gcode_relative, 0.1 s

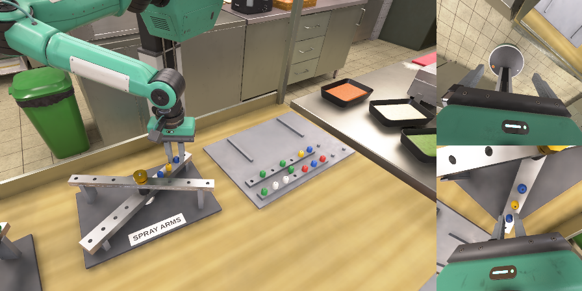R 442 -530 64, 1 1 -100, -85 -53 -1, 20. L 370 26 353, 1 0 -100, 0 -100 0, 110. Base. Camera 823 -899 549, -42 64 -65, 83 56 1

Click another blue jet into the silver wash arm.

T1 G91 G1 X0.0 Y0.0 Z0.0 A0.0 B0.0 C0.0 S26.4
